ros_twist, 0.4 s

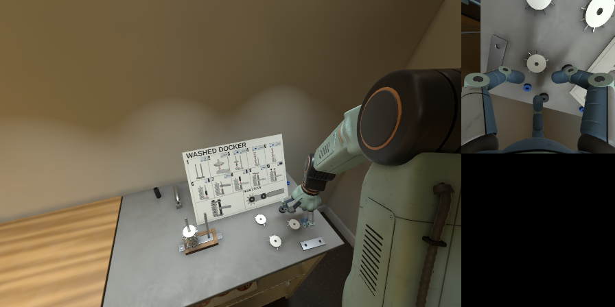R 335 -182 923, 0 1 -100, 99 -15 -1, 48, tips 0 -32 132, 27 16 133, -28 16 132. Base. Camera 54 184 1534, 74 -24 -63, -30 -95 0

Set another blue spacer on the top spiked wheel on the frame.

twist: {linear: {x: -0.011, y: -0.129, z: -0.093}, angular: {x: -0.01, y: -0.01, z: -0.14}}
gripper: {position: 0.048}
thumb: {thumb_x: 0.000, thumb_y: 0.000, thumb_z: 0.000}
index: {index_x: 0.000, index_y: 0.000, index_z: 0.000}
middle: {middle_x: 0.000, middle_y: 0.000, middle_z: 0.000}
cmd_vel: {linear: {x: 0.000, y: 0.000}, angular: {z: 0.000}}
